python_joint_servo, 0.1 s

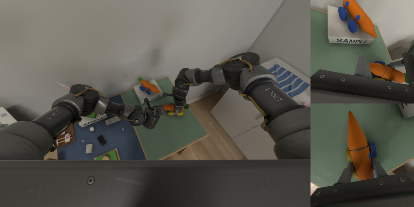R joints 76 10 -122 72 -53 -3 -114, 526 -142 38, 0 0 -100, 100 -2 0, 53. L joints 59 8 -119 89 3 -70 -51, 533 -10 69, 76 -15 -63, 3 -96 27, 0. Torso joints 849. Base. Head 0 58. Camera 119 0 769, 52 0 -85, 0 -100 0
right.servo_j([1.325, 0.174, -2.137, 1.254, -0.928, -0.052, -1.985])
right.gripper.move(0.053)
left.servo_j([1.022, 0.138, -2.077, 1.545, 0.059, -1.223, -0.896])
left.gripper.move(0.000)
torso.move(0.849)
base.move(0.000, 0.000, 0.000)
head.move(-0.003, 1.019)

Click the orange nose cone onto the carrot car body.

right.servo_j([1.324, 0.173, -2.138, 1.252, -0.927, -0.053, -1.986])
left.servo_j([1.021, 0.049, -2.161, 1.454, 0.014, -1.325, -0.960])
